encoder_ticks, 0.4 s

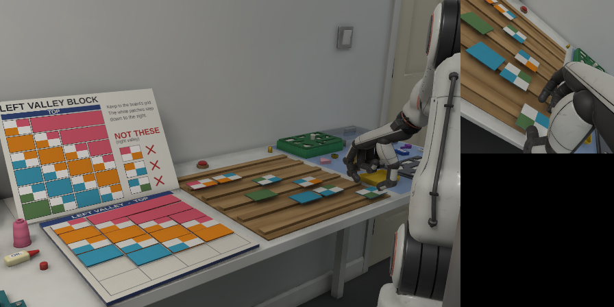R joints 58 3 115 27 57 -97, 426 -352 38, -1 0 -100, 100 -1 -1, 34, tips 22 28 161, 22 105 162, 9 62 106, -14 57 93, -30 55 85. Torso joints 316. Base. Camera -243 666 479, 75 -60 -30, -62 -78 2
2707,2083,3354,2354,2695,945,34,22,28,161,22,105,162,9,62,106,-14,57,93,-30,55,85,316,0,0,2048

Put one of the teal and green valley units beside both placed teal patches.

2721,2101,3336,2347,2701,933,34,22,28,161,22,105,162,9,62,106,-14,57,94,-30,56,85,316,0,0,2048
